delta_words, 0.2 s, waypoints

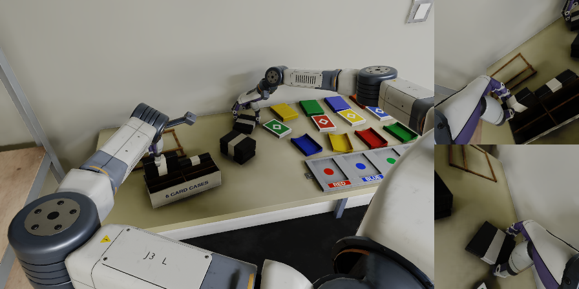R 95 655 965, 0 100 0, -93 0 37, 69, tips 15 0 125, 24 84 125, 6 84 125, -10 42 57, -21 41 51. L -195 553 624, -3 100 0, 39 1 -92, 17, tips 15 -29 124, 23 -61 125, 7 -61 125, -10 -43 56, -22 -42 51. Base. Camera 671, -2 63 78, 100 3 0

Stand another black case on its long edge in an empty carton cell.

R right 0 close 15t500513501i499493500m500493499r500500500l500500500 L left 3 down 15 near 2 tipright 2 close 15t502486496i499508497m499506497r500500500l501500501 B500500500
